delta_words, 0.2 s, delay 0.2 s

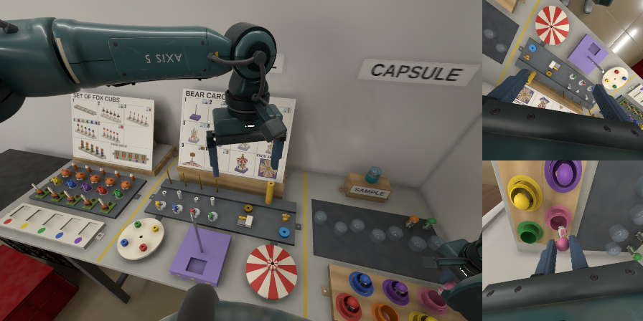R 495 525 168, 25 97 3, -11 0 99, 22. L 10 269 303, 0 100 0, -98 0 -17, 110. Base. Head -10 40. Camera 630, 0 64 77, 100 0 0

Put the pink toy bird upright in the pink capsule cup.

R left 1 down 10 near 6 tipaway 0 close 5 L right 0 E499500
